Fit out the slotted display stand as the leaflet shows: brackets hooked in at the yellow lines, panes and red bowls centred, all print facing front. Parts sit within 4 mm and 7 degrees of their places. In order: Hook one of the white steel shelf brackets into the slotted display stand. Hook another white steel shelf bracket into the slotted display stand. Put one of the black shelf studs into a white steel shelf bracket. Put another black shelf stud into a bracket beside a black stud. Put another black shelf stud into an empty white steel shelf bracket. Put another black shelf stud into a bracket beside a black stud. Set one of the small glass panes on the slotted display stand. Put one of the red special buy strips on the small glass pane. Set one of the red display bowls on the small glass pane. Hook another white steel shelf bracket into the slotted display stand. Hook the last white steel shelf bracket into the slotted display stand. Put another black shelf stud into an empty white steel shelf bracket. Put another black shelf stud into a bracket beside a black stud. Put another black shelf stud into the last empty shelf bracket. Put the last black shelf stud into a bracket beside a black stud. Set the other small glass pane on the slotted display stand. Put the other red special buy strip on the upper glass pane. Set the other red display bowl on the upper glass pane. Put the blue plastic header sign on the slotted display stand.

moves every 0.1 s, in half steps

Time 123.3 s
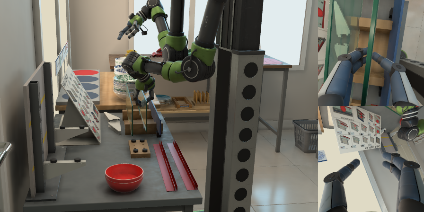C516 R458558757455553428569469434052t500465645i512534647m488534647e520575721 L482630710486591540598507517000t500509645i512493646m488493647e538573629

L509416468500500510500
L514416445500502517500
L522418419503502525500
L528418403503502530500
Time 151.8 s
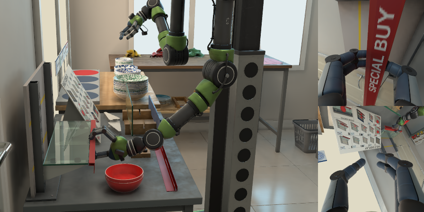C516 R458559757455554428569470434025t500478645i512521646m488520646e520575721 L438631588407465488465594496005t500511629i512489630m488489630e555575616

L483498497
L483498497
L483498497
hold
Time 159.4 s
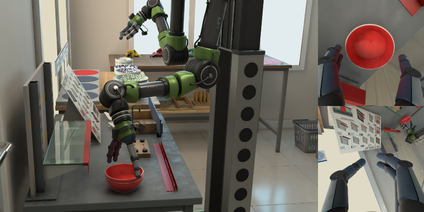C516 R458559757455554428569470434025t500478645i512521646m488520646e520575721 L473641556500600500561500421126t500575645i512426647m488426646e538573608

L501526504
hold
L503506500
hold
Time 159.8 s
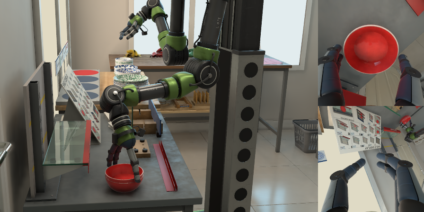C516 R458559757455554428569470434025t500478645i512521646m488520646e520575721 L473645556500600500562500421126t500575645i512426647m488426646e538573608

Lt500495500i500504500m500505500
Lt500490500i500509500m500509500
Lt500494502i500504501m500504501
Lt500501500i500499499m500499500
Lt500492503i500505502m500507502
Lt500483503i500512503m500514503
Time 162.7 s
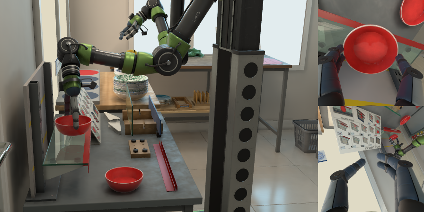C516 R458559757455554428569469434025t500478645i512521646m488520646e520575721 L426611585500600499532499405119t500568646i512432647m488432647e507563611

L467526519
L486528508
L498522501
hold
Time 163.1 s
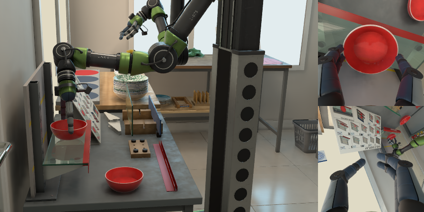C516 R458559757455554428569469434025t500478645i512521646m488520646e520575721 L422616587500600500531500405119t500568646i512432647m488432647e503560611

hold
hold
L503504498500502500500
L503510498
L505512496
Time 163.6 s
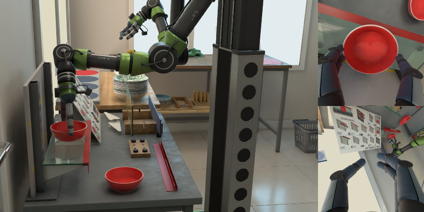C516 R458559757455554428569469434025t500478645i512521646m488520646e520575721 L422618586500600500530500405119t500568646i512432647m488432647e503561611

L503510498502500499500
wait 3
L502500499t500481503i500515503m500515503
Lt500483503i500512503m500513503
Lt500492503i500505502m500506503
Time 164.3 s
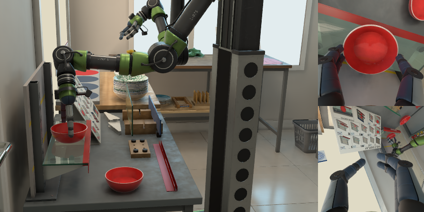C516 R458559757455554428569469434025t500478645i512521646m488520646e520575721 L422619586500600500530500405120t500568646i512431647m488431647e503560611

Lt500501501i500498500m500500501
Lt500507500i500495500m500498501
Lm500496499
Lt500504499i500497499m500496499
hold
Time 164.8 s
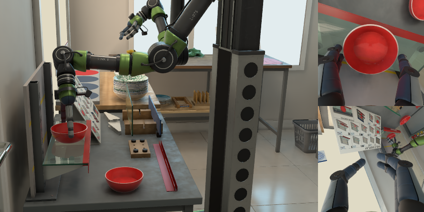C516 R458559757455554428569469434025t500478645i512521646m488520646e520575721 L422619586500600500530500405126t500575646i512427647m488427647e503560611

hold
L503478500
L504458505500502500500t500496500i500505500m500505500
L505450521501508502500t500488500i500513500m500512500
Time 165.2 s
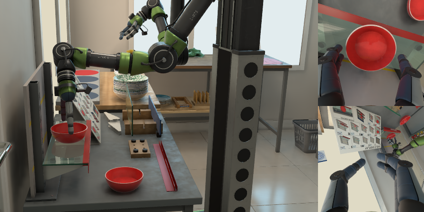C516 R458559757455554428569469434025t500478645i512521646m488520646e520575721 L422615587500600500530500404126t500572646i512430647m488430647e503560611

L511458542501516502500t500488500i500512500m500512500
L517472574501528502500t500489500i500511500m500511500
L524482599501538504500t500489500i500512500m500511500
L528490616504544505500t500489500i500512500m500512500
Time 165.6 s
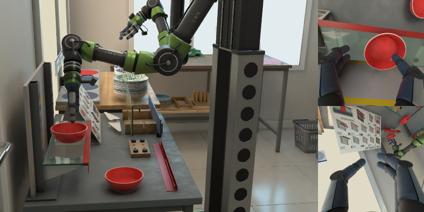C516 R458559757455554428569469434025t500478645i512521646m488520646e520575721 L425610600498600501512501401095t500557646i512446647m488445647e508564615

L530496622504546505500t500489500i500512500m500511500
L530500622504546505500t500489500i500512500m500512500
L532504621504546505500t500489500i500512500m500512500
L532506618506546505500t500489500i500505500m500510500
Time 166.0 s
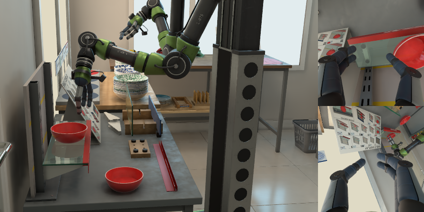C516 R458559757455554428569469434025t500478645i512521646m488520646e520575721 L430610622496600503484503401067t500543646i512460647m488459647e518568621

L532508618506546505500t500496500i500505500m500505500
L532508618506546505500t500496500m500503500
L534510617505546506500t500495499i500505500m500504500
L534510617506546505500t500497500i500502500m500502500
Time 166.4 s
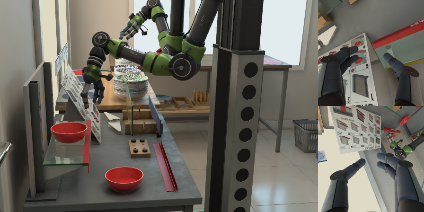C516 R458559757455554428569469434025t500478645i512521646m488520646e520575721 L435612643494600507457504410056t500537646i512464647m488464647e525570625

L535510615508546507500t500494499i500505499m500505499
L534508614508546507500t500501500i500499500m500499500
L536510613508548507500i500499500m500499500
L533512612506548505500
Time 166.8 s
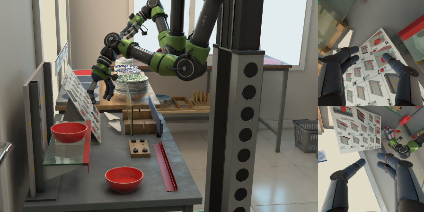C516 R458559757455554428569469434025t500478645i512521646m488520646e520575721 L441614664494599513433505426055t500537645i512464646m488465647e530571628

L531516609506546505500
L524530604506546505500
L520546597509546506500
L515564588511546504500
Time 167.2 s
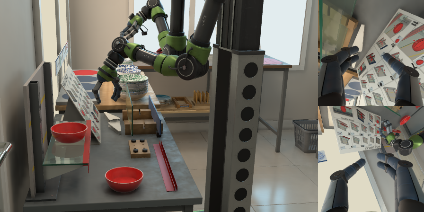C516 R458559757455554428569469434025t500478645i512521646m488520646e520575721 L445620682495598518415505448056t500537645i512464646m488464647e532571631

L515576581510546503500
L519588576510546503500
L522594571510544503500
L525594561510540503500
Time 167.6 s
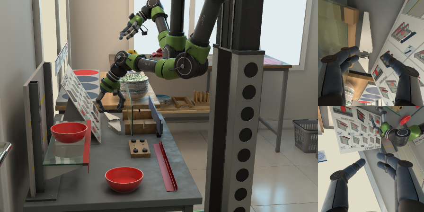C516 R458559757455554428569469434025t500478645i512521646m488520646e520575721 L448635696500597523404506474056t500537645i512464646m488464647e531570633

L524588547510532503500
L517572530507520502500
L511552514
L504530502
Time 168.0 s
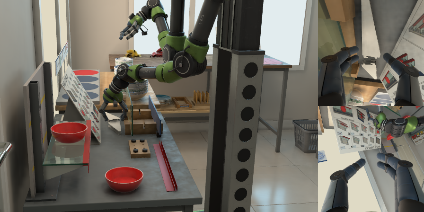C516 R458559757455554428569469434025t500478645i512521646m488520646e520575721 L450647702502597526401506486056t500537645i512464646m488464647e530570635

L503512498
hold
hold
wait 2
L500512497
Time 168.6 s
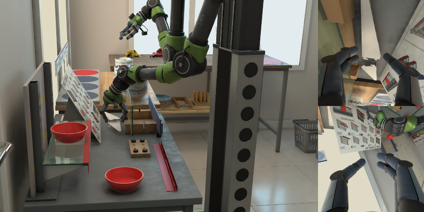C516 R458559757455554428569469434025t500478645i512521646m488520646e520575721 L450648702502596526401506486056t500537645i512464646m488464647e530570635

L500524497500502500500
L500530497
L500526497501502502500
L500522497
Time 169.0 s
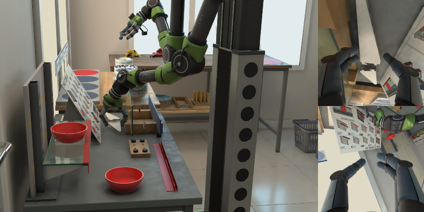C516 R458559757455554428569469434025t500478645i512521646m488520646e520575721 L450653701502596526401506487056t500537645i512464646m488464647e528569636

L503518498
hold
hold
L502500499
Lt500496500i500504500m500504500
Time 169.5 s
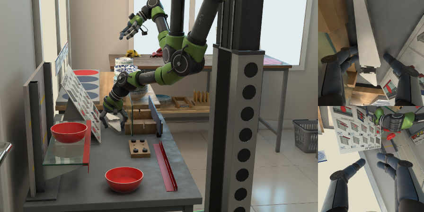C516 R458559757455554428569469434025t500478645i512521646m488520646e520575721 L450655701502596527401505487056t500537645i512464646m488464647e528569637

Lt500495500i500505500m500505500
Lt500495500i500505500m500505500
Lt500495500i500505500m500499500
Lt500495500i500505500
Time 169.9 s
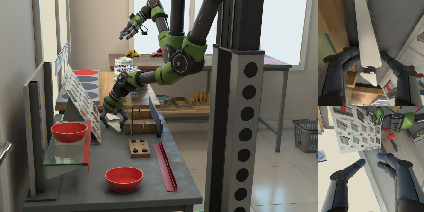C516 R458559757455554428569469434025t500478645i512521646m488520646e520575721 L450655701502596527401505487047t500532646i512469647m488467647e528569637

Lt500495500i500501500
Lt500495500i500499500
Lt500495499i500505499m500505499
Lt500485496i500514497m500514498
Lt500476491i500523494m500521495
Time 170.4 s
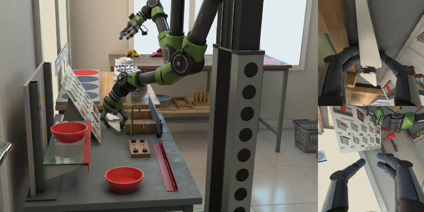C516 R458559757455554428569469434025t500478645i512521646m488520646e520575721 L450655701502596527401505487040t500527645i512470646m488469646e528569637

Lt500474489i500524492m500521494
Lt500474489i500525492m500522494
Lt500475490
Lm500523493
Li500525492
hold
L502494499
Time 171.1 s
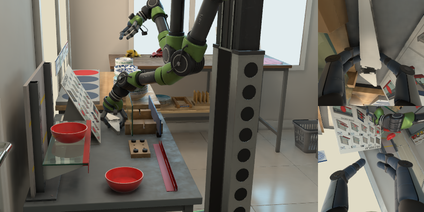C516 R458559757455554428569469434025t500478645i512521646m488520646e520575721 L450656701502596527401506487036t500524644i512472646m488470646e528569637

L502474499
L500452497503498500500
L492438489507492500500
L485436479513484501500
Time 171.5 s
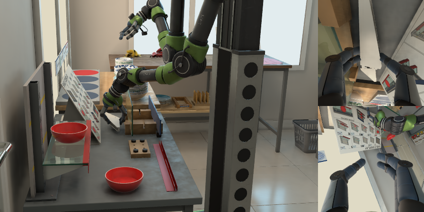C516 R458559757455554428569469434025t500478645i512521646m488520646e520575721 L449649701501596528401506485036t500524644i512472646m488470646e530570635

L482446469519476499500
L484458462525468497500
L490474456528466494500
L496486451529464496500
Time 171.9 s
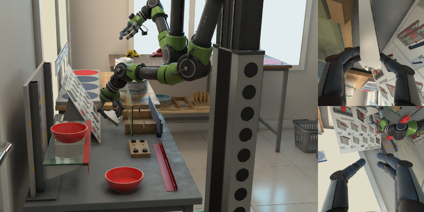C516 R458559757455554428569469434025t500478645i512521646m488520646e520575721 L446641695497591541405510470036t500524644i512472646m488470646e534572629

L506502444528468494500
L516510434527470493500
L517504418526474491500
L513492403524478489500
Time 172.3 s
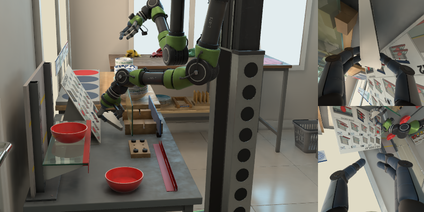C516 R458559757455554428569469434025t500478645i512521646m488520646e520575721 L447642686492584553412519456036t500524644i512472646m488470646e542574621

L509474391524482485500
L508460390526484481500
L512450402528484477500
L515446419528482474500
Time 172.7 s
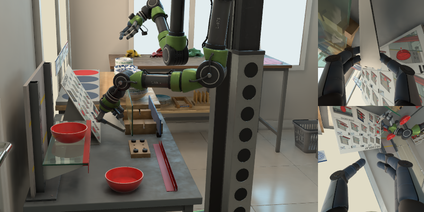C516 R458559757455554428569469434025t500478645i512521646m488520646e520575721 L449636666493574566422537450036t500524644i512472646m488470646e549575617

L514444438530480473500
L508444450531480472500
L495444456533480473500
L485444459533478473500
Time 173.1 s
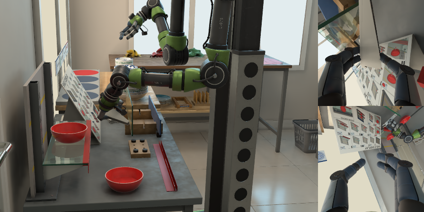C516 R458559757455554428569469434025t500478645i512521646m488520646e520575721 L450626656496561579436559451036t500524644i512472646m488470646e550575616

L476446458534478475500t500476491i500525492
L471452457534478475500
L468456457534480475500
L465460456532480476500
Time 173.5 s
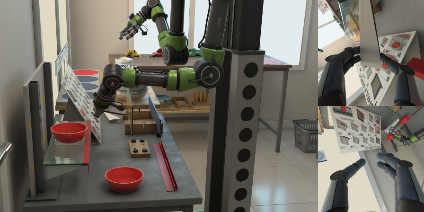C516 R458559757455554428569469434025t500478645i512521646m488520646e520575721 L445617649492545589453577457036t500525644i512472646m488470646e544574615

L464464457532480476500
L462470458532478476500
L462474458534478475500
L464474457534478475500
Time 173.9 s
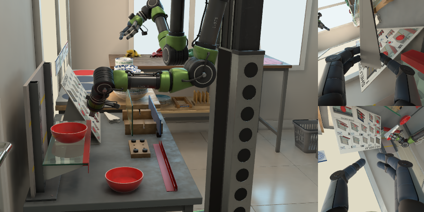C516 R458559757455554428569469434025t500478645i512521646m488520646e520575721 L438611642485528595470590469036t500525644i512472646m488471646e536573612

L465474456532478476500
L466474458532476476500
L465472459532476476500
L465474459532476476500
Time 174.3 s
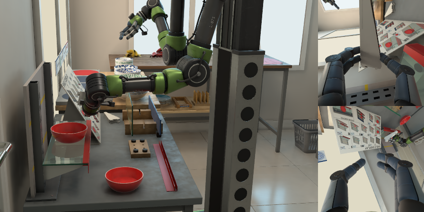C516 R458559757455554428569469434025t500478645i512521646m488520646e520575721 L431607634474511596487598485036t500525644i512472646m488471646e530572608

L464474457533478478500
L462476458532478479500
L457480462527480480500
L455486469521484485500
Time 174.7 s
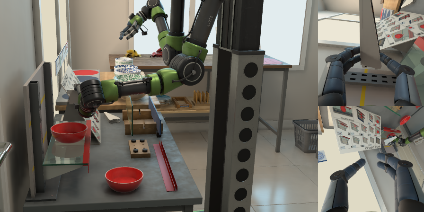C516 R458559757455554428569470434025t500478645i512521646m488520646e520575721 L424602627462497592501600504036t500525644i512472646m488471646e524570605

L457492479513490491500
L463494487
L476496495502498499500
hold
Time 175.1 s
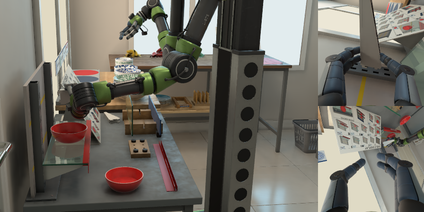C516 R458559757455554428569469434025t500478645i512521646m488520646e520575721 L417601624458493590505599510036t500525644i512472646m488471646e518567602

hold
L503498500
hold
L499498498
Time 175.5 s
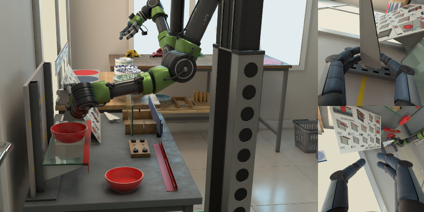C516 R458559757455554428569470434025t500478645i512521646m488520646e520575721 L416601624458493590505599510036t500525644i512472646m488471646e517567602

L490502497503502500500
L480502497506504501500
L475502496
L475498496
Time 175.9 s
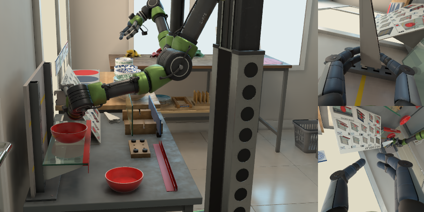C516 R458559757455554428569470434025t500478645i512521646m488520646e520575721 L413602624459491591505599512036t500525644i512472646m488471646e513564600

L478498497
L483498497t500477492
L489504498
L496510498
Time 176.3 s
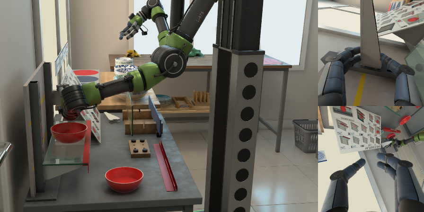C516 R458559757455554428569470434025t500478645i512521646m488520646e520575721 L410602623460491591505599512036t500525644i512473646m488471646e508562599

L499514498498500501500
L499514498500500503500
L500510500
hold
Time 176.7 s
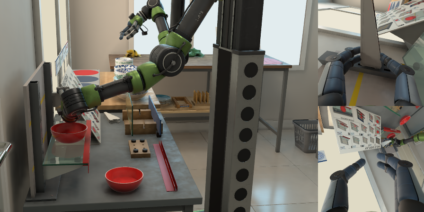C516 R458559757455554428569470434025t500478645i512521646m488520646e520575721 L410604623460490591503599512036t500525644i512473646m488471646e507561598

hold
Lt500482495i500519495m500518495
Lt500494499i500507499m500506499
Lt500501500i500499500m500499500
Lt500502500i500498500m500498500
Lt500504500i500498500m500498500
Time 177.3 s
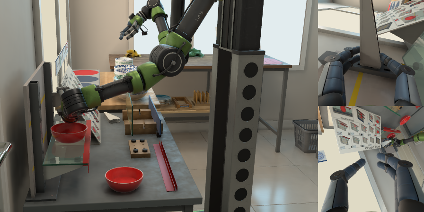C516 R458559757455554428569470434025t500478645i512521646m488520646e520575721 L410604623460490591503599512041t500527644i512470647m488468646e507561598

L502500499t500504500i500497500m500497500
Lt500509501i500494500m500494500
hold
Li500497500m500498500
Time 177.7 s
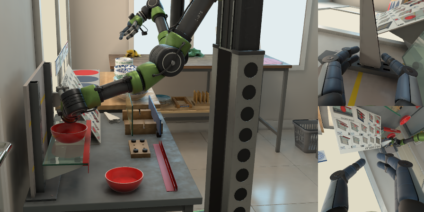C516 R458559757455554428569469434025t500478645i512521646m488520646e520575721 L409605623460490591504599512053t500534645i512465647m488463646e507561598

Lm500501500
L505500496m500502500
L511500482
L521502465t500496500i500504500m500504500
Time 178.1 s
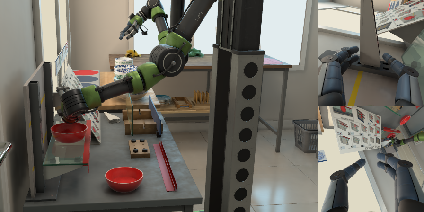C516 R458559757455554428569469434025t500478645i512521646m488520646e520575721 L410605621460490591504599512055t500536645i512464647m488464646e507561598

L534496458499496496500t500495500i500505500m500505500
L547490463499490488500t500495500i500505500m500505500
L567488476496484478500i500504500m500505500
L580488488496478471500t500495499i500504499
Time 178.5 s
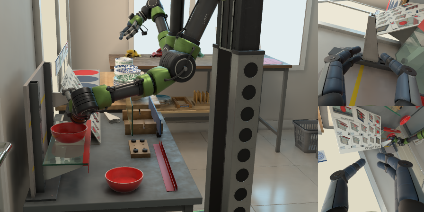C516 R458559757455554428569470434025t500478645i512521646m488520646e520575721 L419604615453496588512599511045t500531645i512469647m488469647e516566599

L588492495495474469500t500499500i500502500
L587498500493472468500
L585502504493470468500
L583504508493470468500
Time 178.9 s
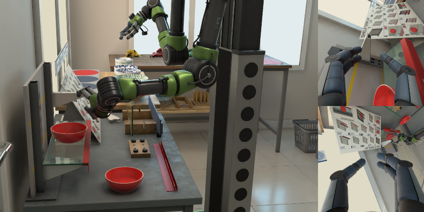C516 R458559757455554428569470434025t500478645i512521646m488520646e520575721 L434604615439511578530595510042t500530645i512471647m488471647e537573607

L584504513493470468500
L585504514493472468500
L583502515493472468500
L583502515493472468500
